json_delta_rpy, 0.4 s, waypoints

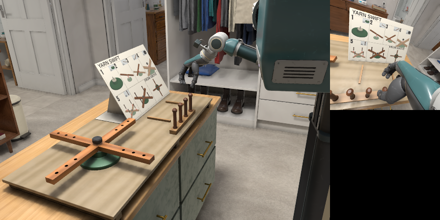R 356 -460 201, 19 26 -95, 79 -61 -1, 42, tips 15 19 124, 24 75 125, 6 75 125, -10 40 66, -22 39 60. Base. Camera 169 756 619, 22 -89 -40, -98 -22 -4

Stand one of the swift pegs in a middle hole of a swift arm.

{"arm": {"position": {"x": -27.7, "y": -39.6, "z": -38.4}, "rotation": {"roll": 1.8, "pitch": -1.9, "yaw": 0.1}, "thumb": {"thumb_x": 0.1, "thumb_y": -0.1, "thumb_z": 0.0}, "index": {"index_x": -0.2, "index_y": -0.2, "index_z": 0.0}, "middle": {"middle_x": 0.0, "middle_y": -0.1, "middle_z": -0.1}, "ring": {"ring_x": -0.4, "ring_y": 0.0, "ring_z": -0.7}, "little": {"little_x": 0.2, "little_y": 0.0, "little_z": 0.1}}}
